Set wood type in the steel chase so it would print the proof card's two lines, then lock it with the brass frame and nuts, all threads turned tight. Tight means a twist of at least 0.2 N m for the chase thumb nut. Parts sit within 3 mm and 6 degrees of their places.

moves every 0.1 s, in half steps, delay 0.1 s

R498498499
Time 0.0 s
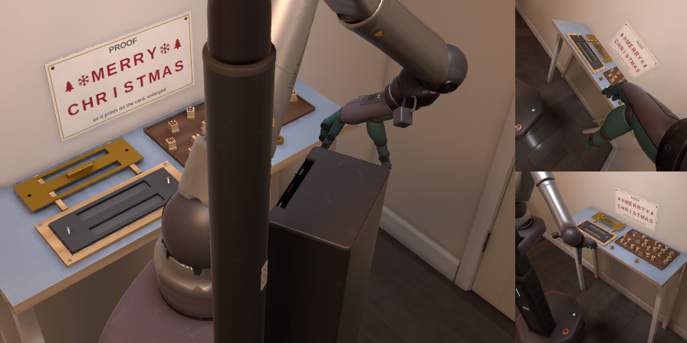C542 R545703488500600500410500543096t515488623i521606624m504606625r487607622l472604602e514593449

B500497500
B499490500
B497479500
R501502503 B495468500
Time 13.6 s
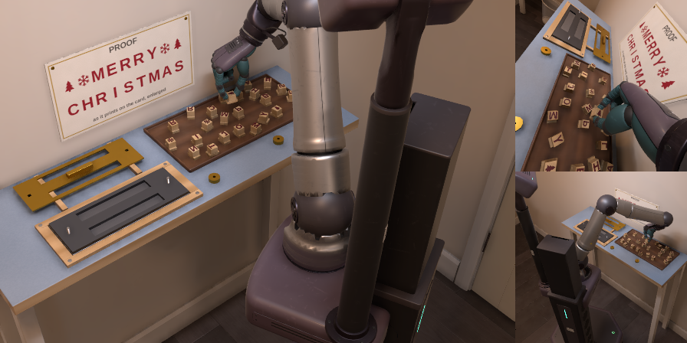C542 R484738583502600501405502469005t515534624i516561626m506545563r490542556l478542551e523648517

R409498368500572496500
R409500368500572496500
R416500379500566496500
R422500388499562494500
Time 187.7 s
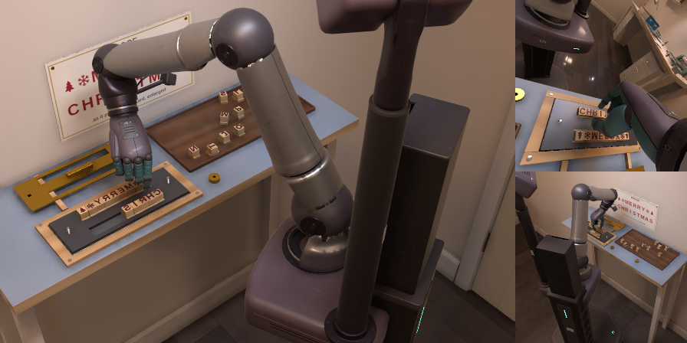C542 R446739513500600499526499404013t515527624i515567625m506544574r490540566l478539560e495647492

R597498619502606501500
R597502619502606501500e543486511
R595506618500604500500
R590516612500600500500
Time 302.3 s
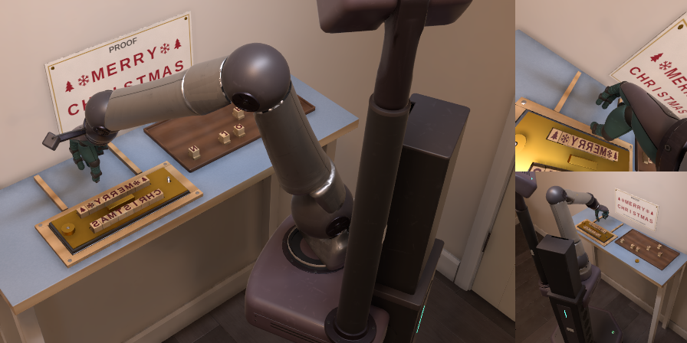C542 R417741521501600499438501579037t515521624i524572625m506572625r490540566l478539559e500644461

R557496563502444501500e557478582
R559496549502448501500e556484569
R559496545502450501500e551488561
R561496542500448500500e545492552
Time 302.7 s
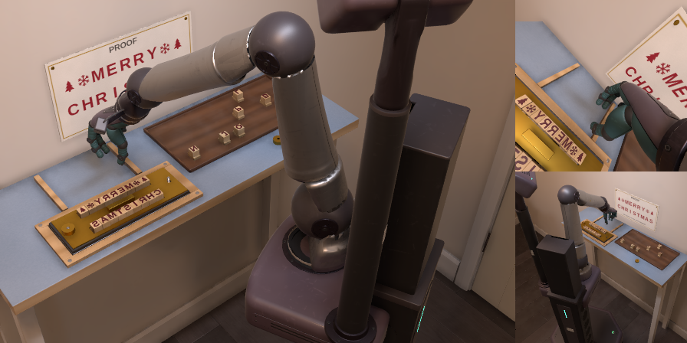C542 R426741532501600500416501554037t515521624i524572625m506572625r490540566l478539559e510640477

R567498543500446500500
R572496544500442500500
R575498543501440503500
R588498547501430503500
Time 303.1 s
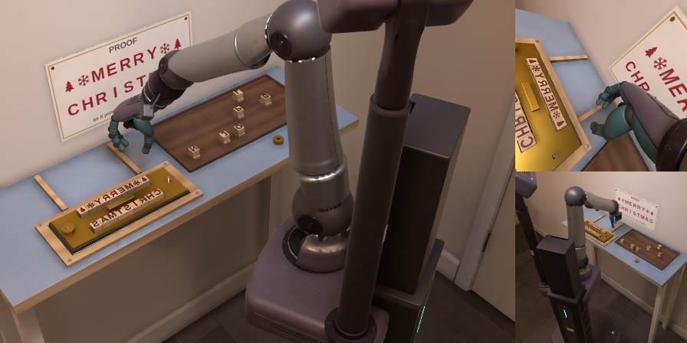C542 R437741539501600500403501524037t515521624i524572625m506572625r490540566l478539559e517639485

R615498555499412502500
R641498562500398500500
R660498562500390500500
R669498559500396500500
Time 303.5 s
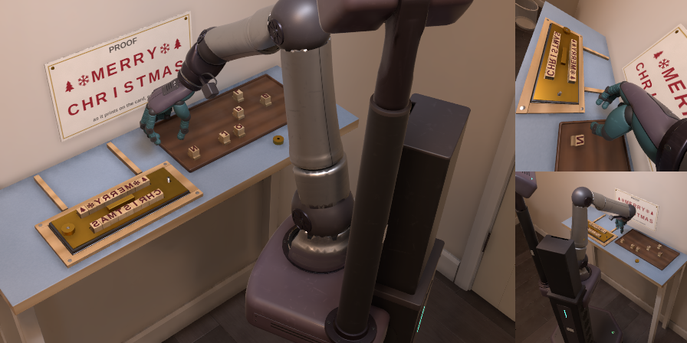C542 R456740548500600501404500473037t515521624i524572625m506572625r490540566l478539559e517640493

R675498553498414499500
R678502548499440497500
R682508543499468497500
R673516538499486497500
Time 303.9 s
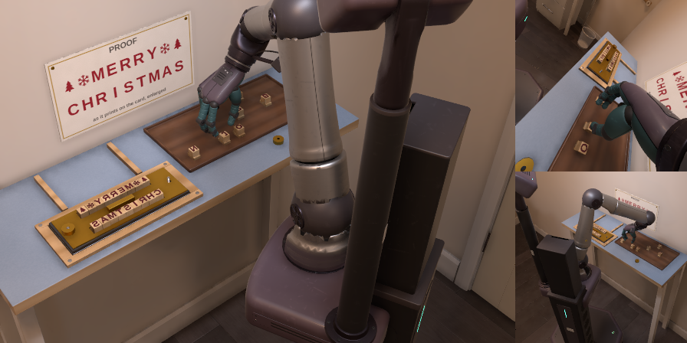C542 R486740557499600501427500432037t515521624i524572625m506572625r490540566l478539559e518643504

R655526533
R621532526t500504500i499497500m501496500
R580530516
R543520506t500501500i500500501m500499500
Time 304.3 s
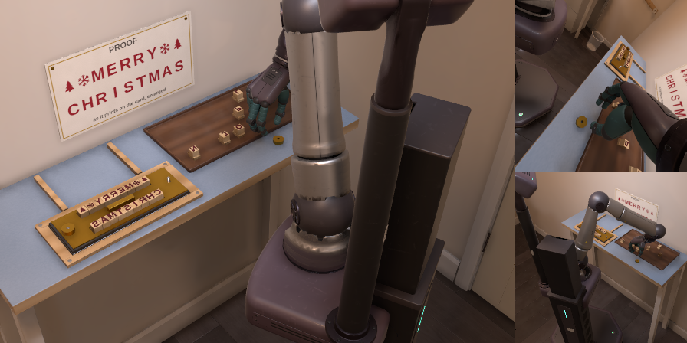C542 R510745563499600501429500429033t515523624i524571625m506570625r490540566l478539559e522645511

Rt500503500i500499500m500499500l501500500
Rt499501500i500498500
Rt500504500m500497500
Rt500500501m500499500
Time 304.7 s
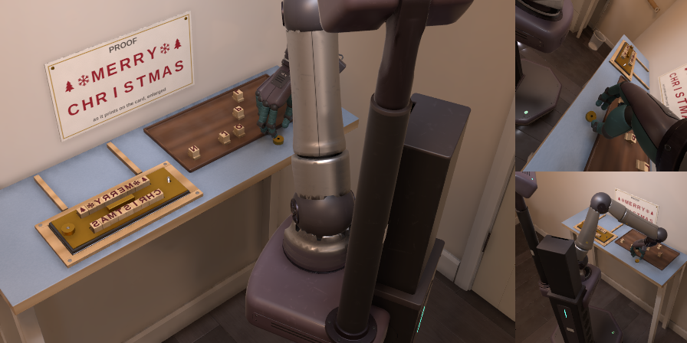C542 R514746564500600501429500429028t515526624i524568625m506568625r490540566l479539559e523646514

Rt500505499i500498499m500498499
Rt500499500i500500501m500501500
Ri500501501
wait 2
R501512498t500495500i500504499m500505500
R501526498498500499500
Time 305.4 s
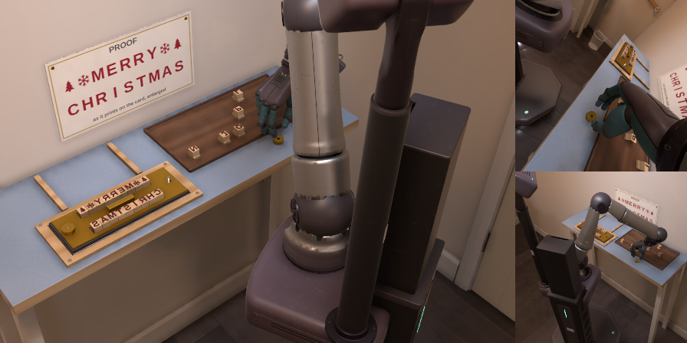C542 R514746564500600501429500429028t515526624i524568626m506568625r490540566l479539559e523646514

R501536498
R501536498
R501528498
R501518498
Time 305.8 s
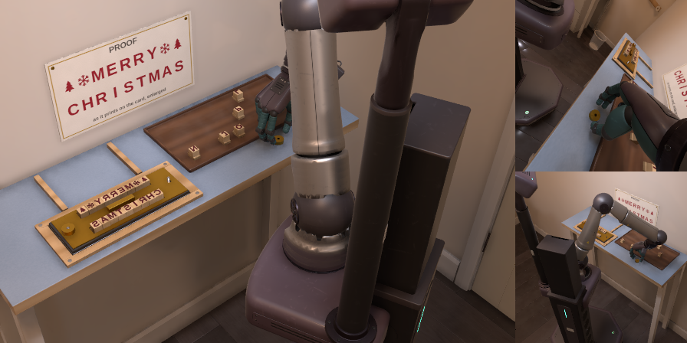C542 R514752564501600500429500429037t515521624i524572625m506573625r490540566l479539559e522648517

R500508500
hold
hold
R501500498
hold
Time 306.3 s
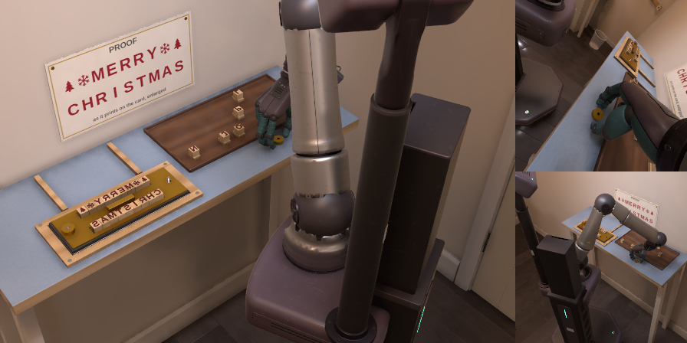C542 R514754564501600500429500429037t515521624i524572625m506573625r490540566l479539559e522648518

Rt500505500i500497500m500496500
R503500499
R504500498502498501500i500497500m500496500
Rt500504500i500497500m500496500
Rt500504500i500497500m500496500
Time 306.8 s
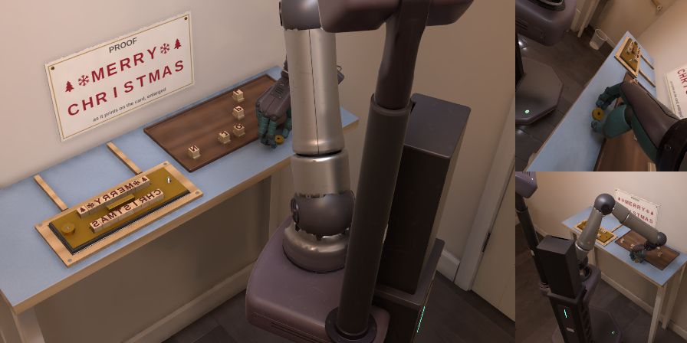C542 R514754564500600500430501429029t515525624i524569625m506569625r490540566l479539559e522648518

R501500498t500504500i500497500m500496500
Rt500504500i500497500m500496500
Rt500505500i500497500m500496500
Rt500505500i500497500m500501500
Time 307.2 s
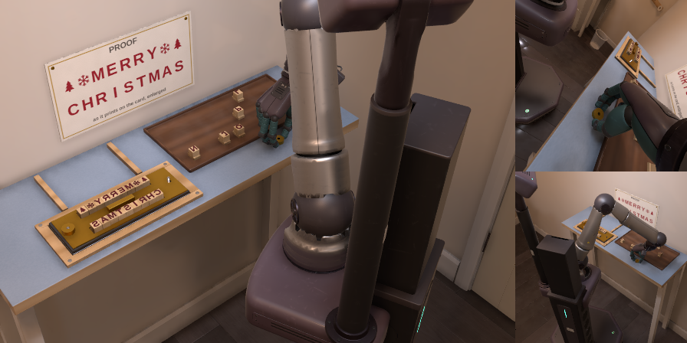C542 R514754564500600501430501429022t515528625i524565625m506564625r490540566l479539559e522648518

R501496498t500500499i500497501m500501500
R501488498i500497501
R501466498t500506499i500499500m500497500
R497444498t501513497i499498498m500494498r500501498l500500498
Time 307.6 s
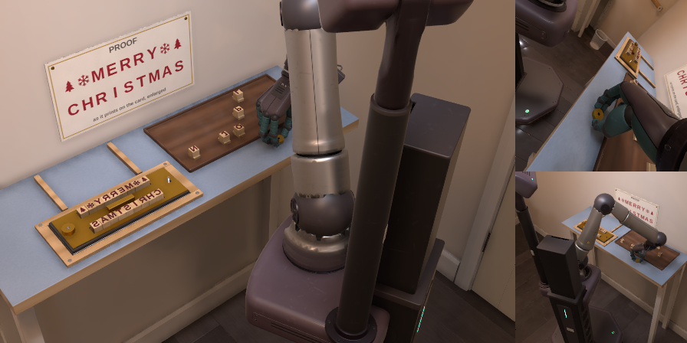C542 R514753564500600500430500429021t515528624i524562626m506565625r490540566l479539559e522648517

R484430488499494502500t501517496i499496497m500493497r500500497
R464430475499488502500t501514496i499495498m499494497r500500497l501500497
R431448451500476500500t499496503i501500502m500499502r500500502l500500502
R403466433500466500500t499493504i501501502m500500503
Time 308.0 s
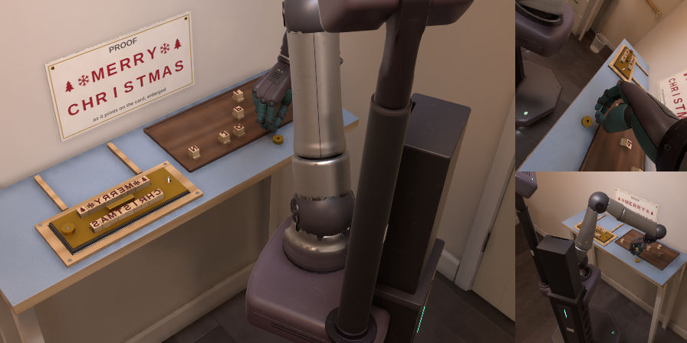C542 R511742561499600500433500426000t516545620i523558623m506557622r490540563l479539557e523645511

R384484418500458500500t499495503i501499501m500499502
R382494417500456500500t500502501i500495500m500496500
R419498441500468500500t500505500m500495500
R460500470t500505500i500495500m500495500
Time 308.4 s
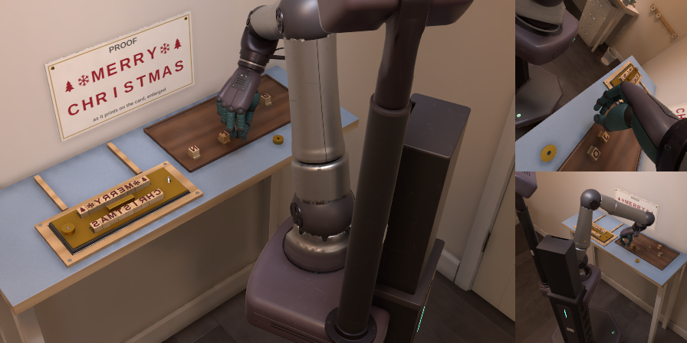C542 R491739548500600501453501412002t515539625i524557625m506556625r490540566l479539560e521642502

Ri500495500m500496500
Rt500505498i499498499m500498499
R503500499500500500500t501509496i499496498m500496497r500500498l500500498
R506500502500502500500t501504498i500501499m500501499r500500499l500500499
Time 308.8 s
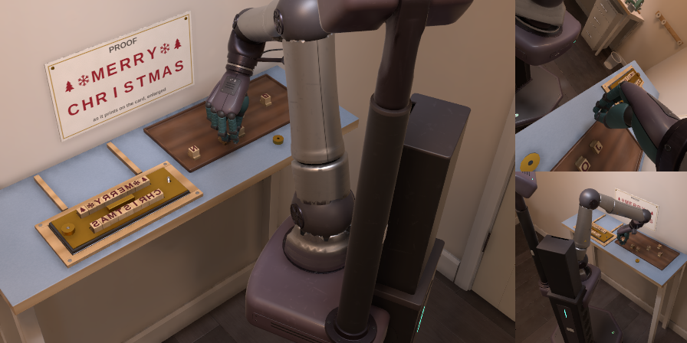C542 R489739546500600500456500410000t515543624i523553625m506552625r490541566l479539560e520642501

R512500508t500490501i501510501m500511501
R525502516499506502500t500479501i500518501m500516501r500500501l500500501
R540506526499510502500t500478501i500517500m500518500
R556510538497516501500m500511500
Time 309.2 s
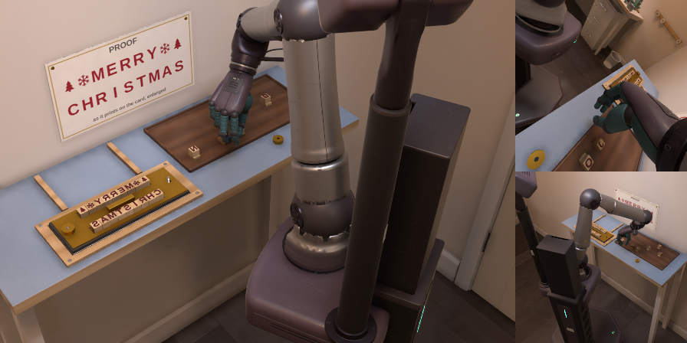C542 R491739548500600500454500411020t515531625i524566626m506565626r490540565l478539559e520642502

R570514547497520501500
R577520554496522502500
R581526555496522502500
R573528549497520501500
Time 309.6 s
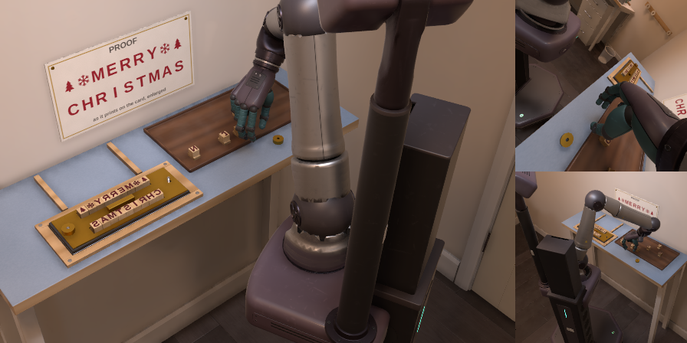C542 R503742556499600498444498417037t515521625i524572625m506573626r490540566l478539559e521644507

R561524542499516502500
R545518529499512502500
R532512521
R517508511500504500500
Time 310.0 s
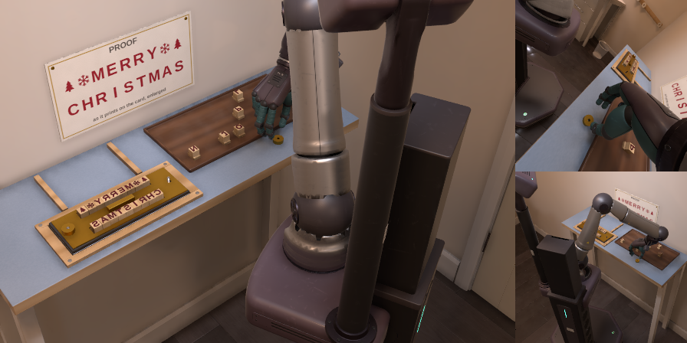C542 R513746563497600497437496423037t515521625i524572625m506573626r490540566l478539559e523647516

R507504504
hold
hold
R501510498
R501522498501500498500
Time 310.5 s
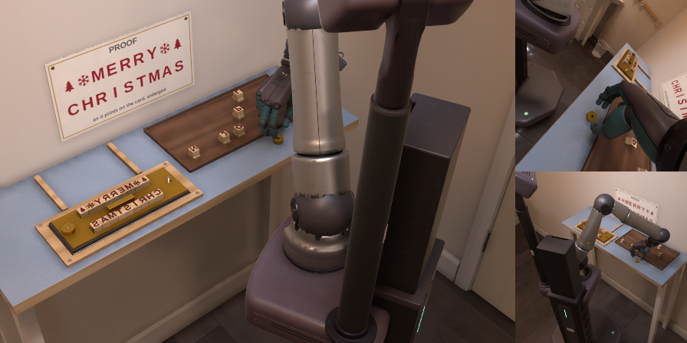C542 R514747564497600497436496423037t515521625i524572625m506573626r490540566l478539559e523648517

R501534498
R501534498
R501528498
R501518498
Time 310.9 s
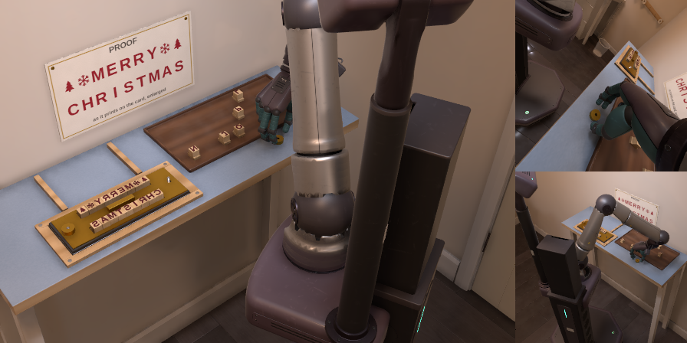C542 R514752564498600497436497423037t515521625i524572625m506573626r490540566l478539559e523649519

R501510498
hold
hold
Rt500505500i500496500m500494500
R499506497
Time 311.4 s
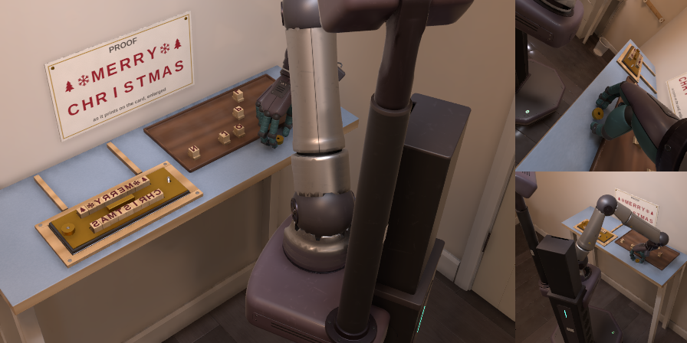C542 R514754564498600498436497423037t515521624i524572625m506573626r490540566l478539559e523650520

Rt500505500i500496500m500494500
Rt500506500i500496501m500494500
Ri500496501m500494500
Rt500507500i500495500m500494500
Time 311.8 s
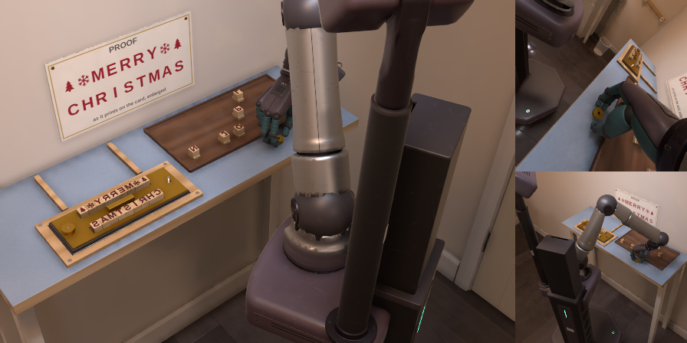C542 R514754564499600498436498423029t515522625i524568625m506565626r490540566l478539559e523649520

Rt500508499i500493499m500494499
Rt500509499i500493499m500494499
Rt500510499i500494500m500494500
Rt500505499i500495500m500501500
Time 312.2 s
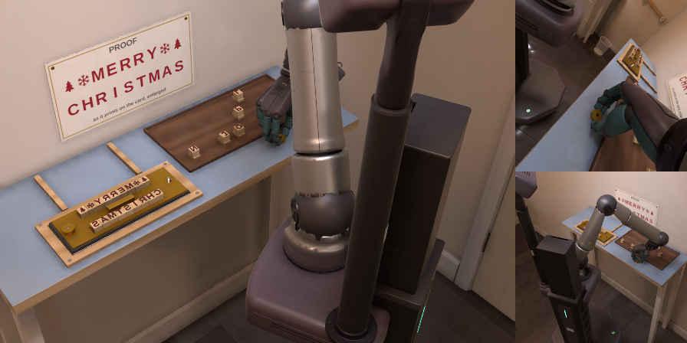C542 R514754564499600498436498423021t515523625i524560625m506558625r490540566l478539559e523649520

Rt500509498i499499499m500498498
Rt501516496i498497498m499495497r500500498l501500498
Rt502523494i498494497m499492496r500500497
Rl501501497
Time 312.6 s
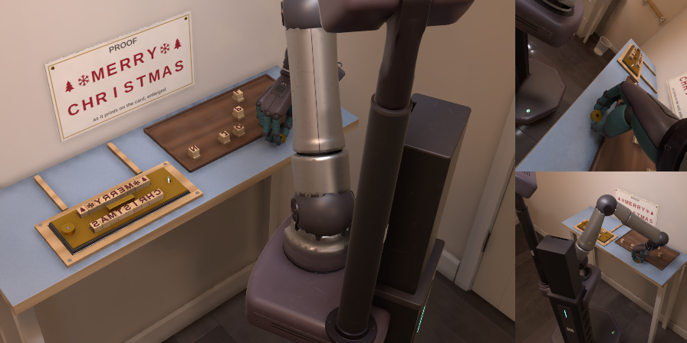C542 R514754564499600498436498423019t515524625i524559625m506557625r490540565l478539559e523649520

Ri499492497r500500497
Rt501520495m500493497r500500497l501500498
R499502497r500500497l500500498
R499500497r500500497l500500498
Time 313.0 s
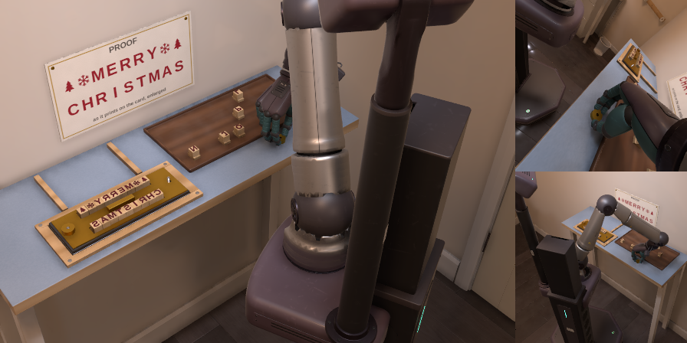C542 R514754564499600498436498423017t515526625i524559625m506557625r490540562l479540556e523649520

R499496497
R499492497r500501497l500501498
R499486497t500517496i498492498l500501498
R501482498t500514497i499493498m500495498l500501498
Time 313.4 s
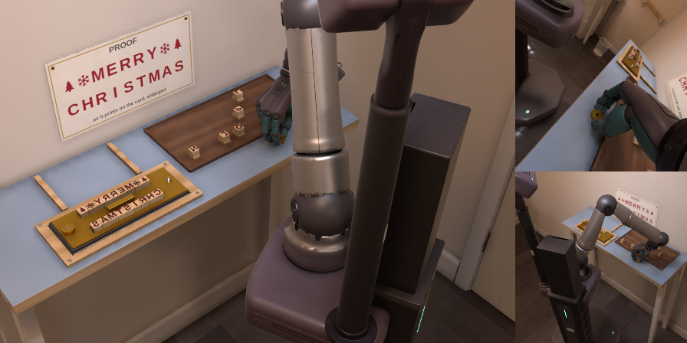C542 R514753564498600497436497423017t515527625i524559625m506557625r490541559l479540553e523650520

R501484498r499501499
R501486498l500501499
Rr499501499
hold
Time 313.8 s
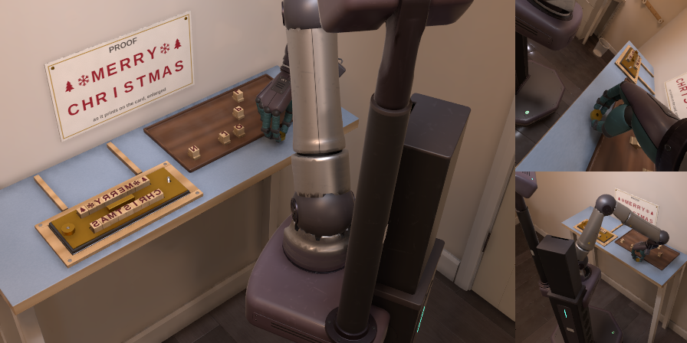C542 R514751564498600497436497423017t515526625i524559625m506557625r490542557l478541551e523649519

hold
hold
R501494498
R501488498
R501472498
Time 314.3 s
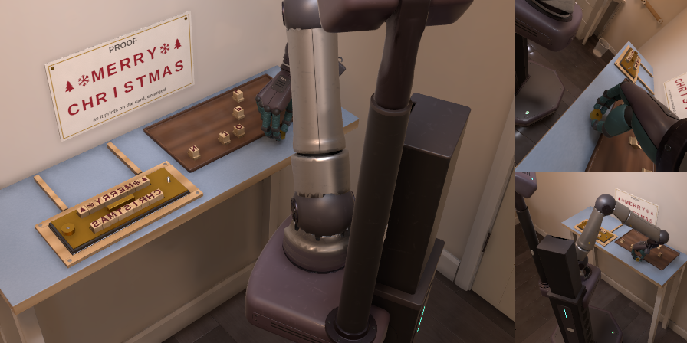C542 R514750564498600497436497423017t515526625i524559625m506557625r489542556l478542551e523649519

R499458497
R495446497
R489444491500496500500
R471456479500490500500
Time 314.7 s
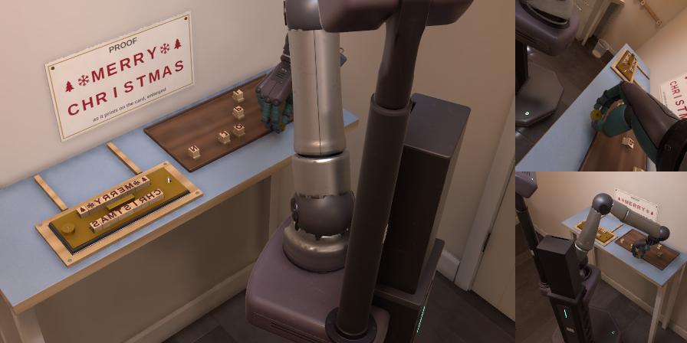C542 R514743564498600497436497423017t515526625i524559625m506557625r489542556l478542551e524647515

R450472463500484500500
R430486450500478500500
R421494445500474500500
R416498442499472502500
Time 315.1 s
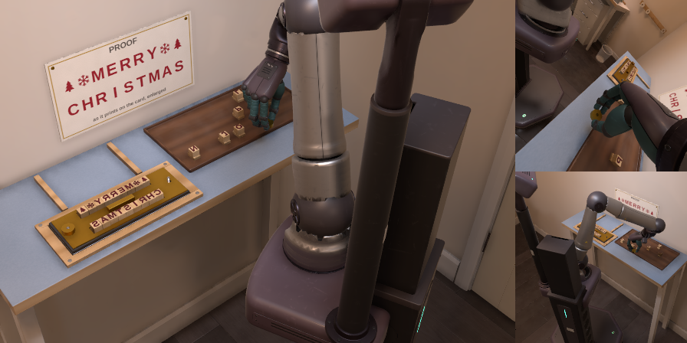C542 R505738558498600497444497417017t515526625i524559625m506557625r489542556l478542551e523644509

R415500440499472502500
R415498440499474502500
R415498440500474500500
R415498440500474500500
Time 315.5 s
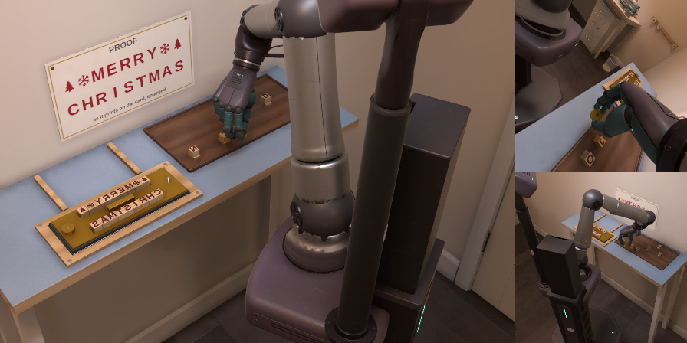C542 R490738548499600497458496409017t515526625i524559625m506557625r489542556l478542551e520643505

R415500440500472500500
R415500440499472502500
R415498440499472502500
R415498440499472502500e468504494
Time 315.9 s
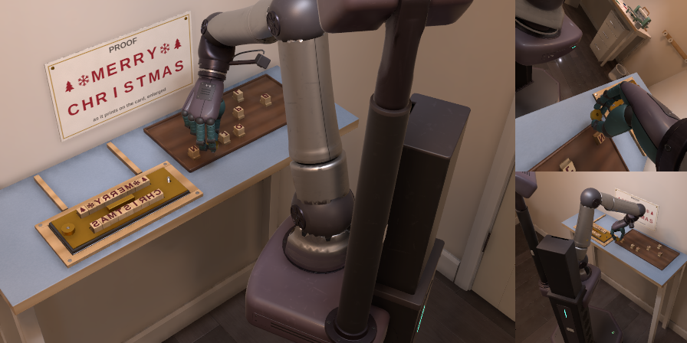C542 R475738537499600496474496403017t515526625i524559625m506557625r489542556l478542551e517642502

R416498442499474502500
R420500446499474502500
R429500452500478500500
R447502464500484500500
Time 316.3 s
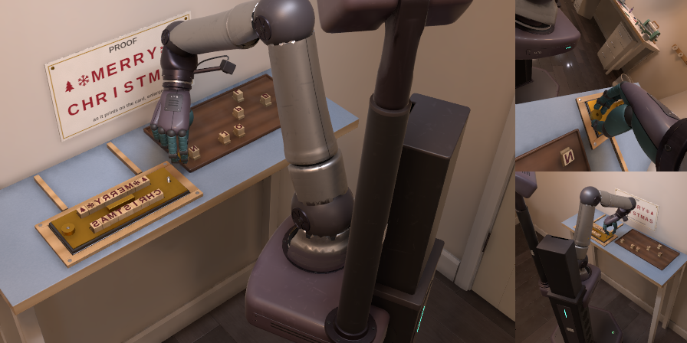C542 R460738528500600496490496401017t515526625i524559625m506557625r489542556l478542551e511643502

R469504475500490500500
hold
R498500496
hold
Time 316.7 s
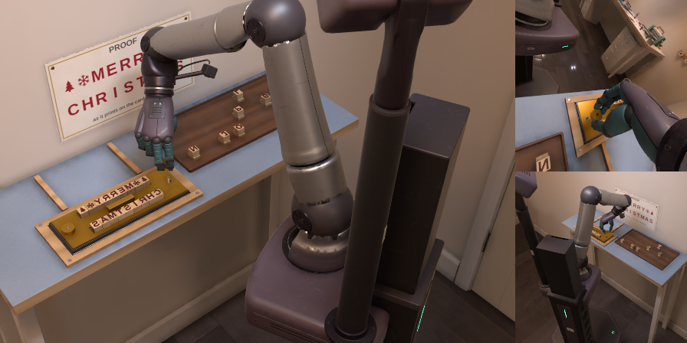C542 R455739524500600496496496400017t515526625i524559625m506557625r489542556l478542551e508645503

hold
R499512497504500498500
R498524496506500494500
R498532496
R499530497504498498500
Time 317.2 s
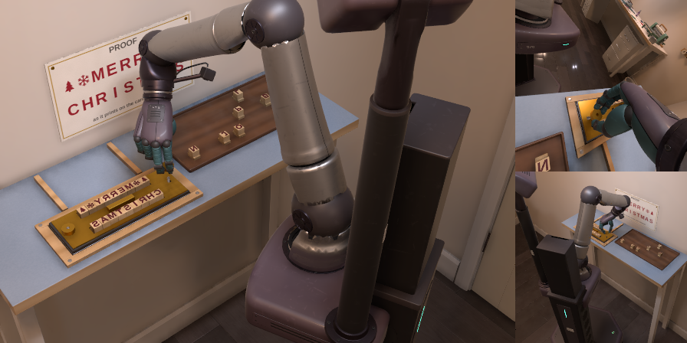C542 R454741523502600498496498400017t515526625i524559625m506557625r489542556l478542551e507645503

R503522499501492498500
R503514499500482500500
R503510499500468500500
R503506499502454501500
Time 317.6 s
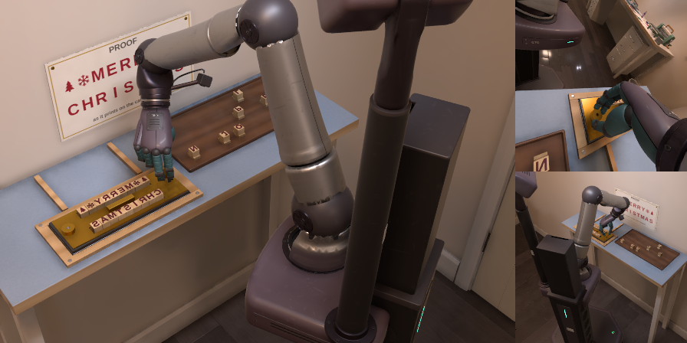C542 R454745523503600499502499400017t515526625i524559625m506557625r489542556l478542551e505646504

R501504498502442501500
R502502497500436500500
R503502499500436500500
R504502500500444500500
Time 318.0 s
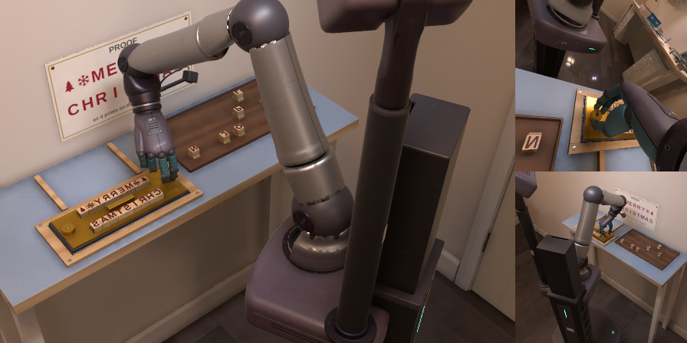C542 R454746523503600500536499407017t515526625i524559625m506557625r489542556l478542551e501648506

R503500499500464500500
Rt501513497i498492497r500501500
hold
hold
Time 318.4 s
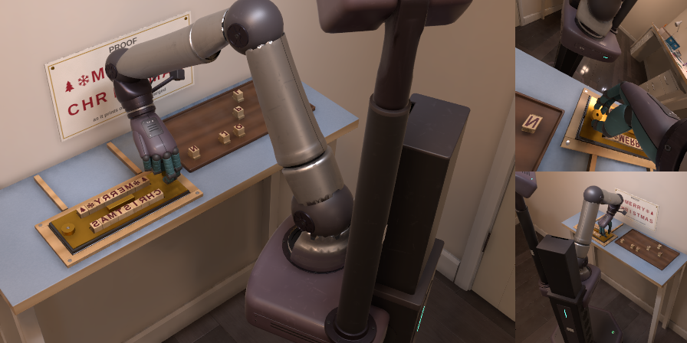C542 R454746523503600501554499416017t515526625i524559625m506558625r490543556l478542551e499649506

hold
hold
R502500501
R503500502
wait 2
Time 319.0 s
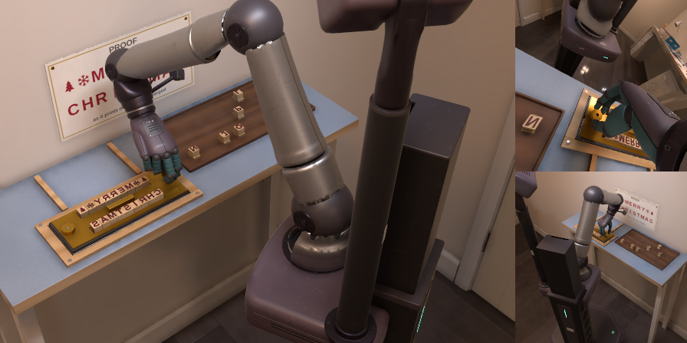C542 R454746523503600501554499416017t515526625i524559625m506558625r490543556l478542551e499649506

Rt502515496i498491497m499493497
Rt502517496
Rt502519494i498490496m500492496
R503502499t501519495
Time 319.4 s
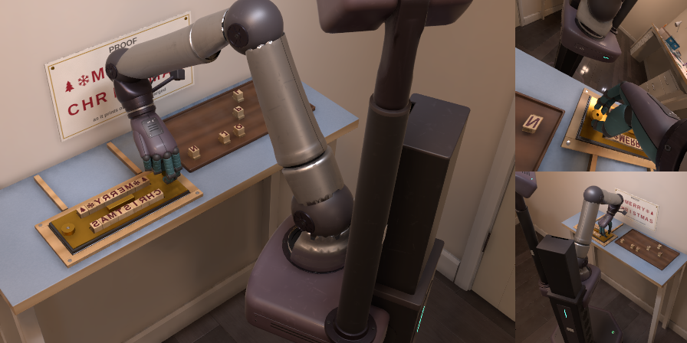C542 R455747523503600501554499416017t515526625i523559625m506557625r490543556l478542551e499649506

R503504499m500492497
R503506499
R502508501
R502508501500508500500
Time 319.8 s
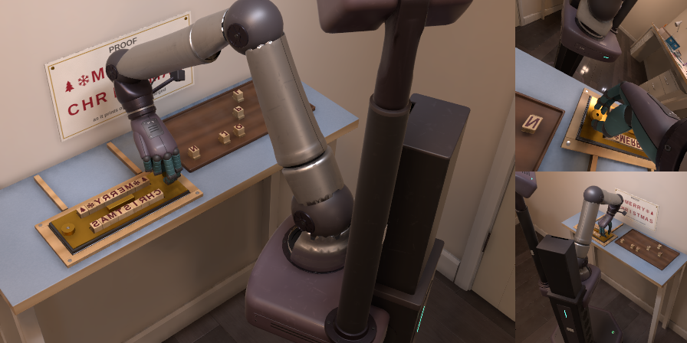C542 R455747523503600501554499416017t515527625i523559625m506557625r490543556l478542551e499649506

R502504501500526500500t501513497i499492498m500494498
R501500503500558500500t501515496i499491497m499493497
R501498503500596500500t501516495i498490496
R500498504500624500500t502518495i498489496m499491496e545476479
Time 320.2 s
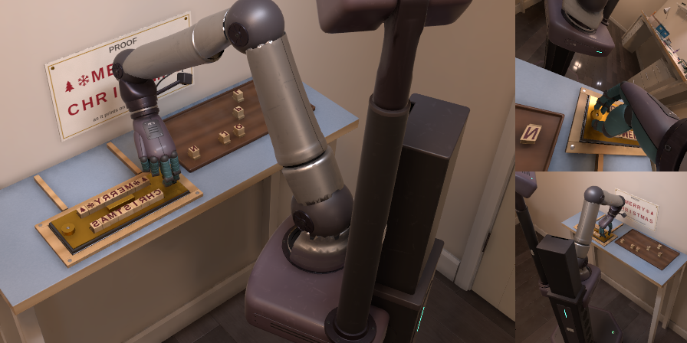C542 R454748523503600500536499407017t514527625i524559625m506558626r490543556l478542551e500649507

R500498504500640500500
R500496504499646502500
R501496506499648502500
R501496506499648502500
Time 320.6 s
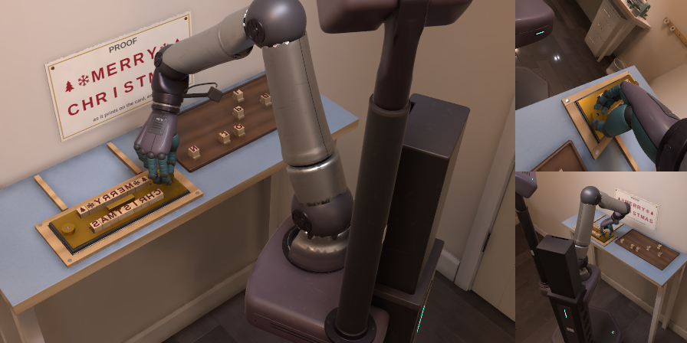C542 R454748523502600498457499410017t514527625i524559625m506557626r490543556l478542551e508645502

R504496505500648500500
R504496505500648500500
R505498503500648500500
R505496503499634502500
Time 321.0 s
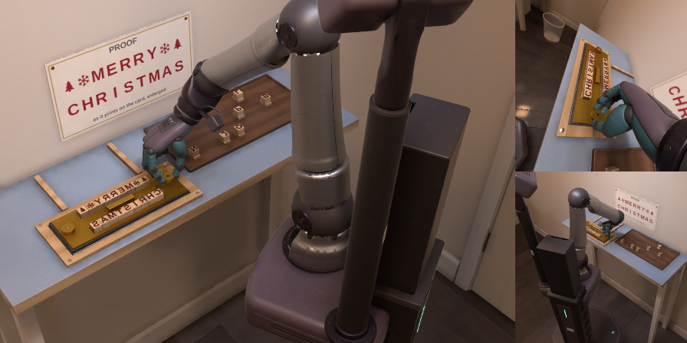C542 R454748524500600496403499475017t514527625i524559625m506557625r490543556l478542551e521639489

R506496502501610503500
R506498502502586501500
R506498499502566501500
R504498500500550500500
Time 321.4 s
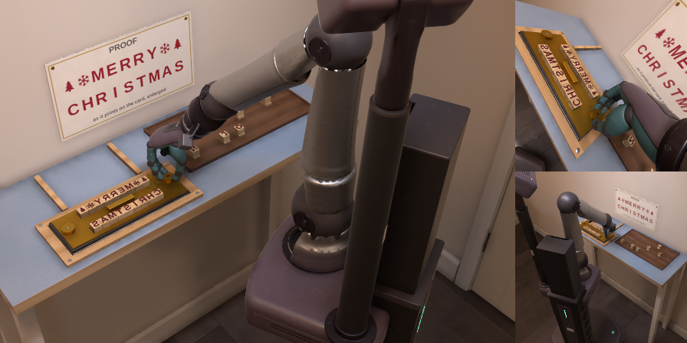C542 R454748525498600497408499538017t514527625i524559625m506557626r490543556l478542551e531637477

R503496499499538502500
R503498499499532502500
R503498499502530501500
R503498499500528500500
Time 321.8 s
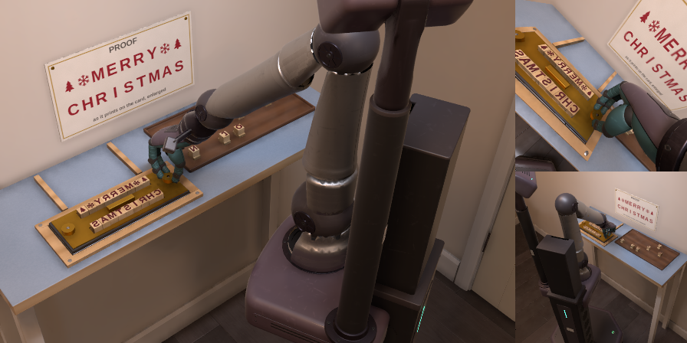C542 R454748525497600497419499559017t514527625i524559625m506557626r490543556l478542551e533637475

R503496499500528500500
R503498499500532500500
R504498498500540500500
R504498498500548500500
